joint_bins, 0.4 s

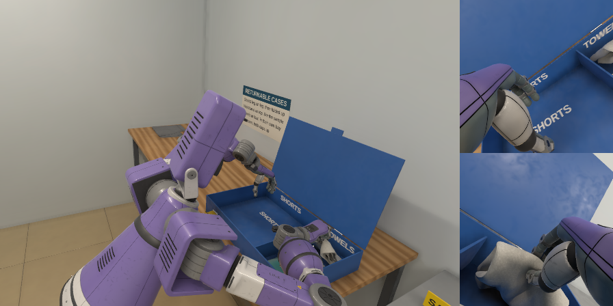R joints 102 47 -84 121 -4 -73 87, 618 -120 103, 64 0 -77, 77 1 64, 8, tips 16 38 123, 23 62 125, 6 60 126, -10 43 56. L joints 136 52 -84 121 70 -85 67, 519 141 192, 0 0 -100, -100 5 0, 62, tips 15 -9 125, 21 -85 125, 4 -85 125, -13 -86 121. Torso joints 319. Base. Camera -162 -718 789, 47 80 -37, 87 -48 6

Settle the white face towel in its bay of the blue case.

120 130 127 135 121 124 132 0 128 128 128 128 128 128 128 128 128 128 128 128 128 128 128 128 128 128 128 164 128 128 128 128 128 128 128 128 128 128 128 128 128 128 128 128
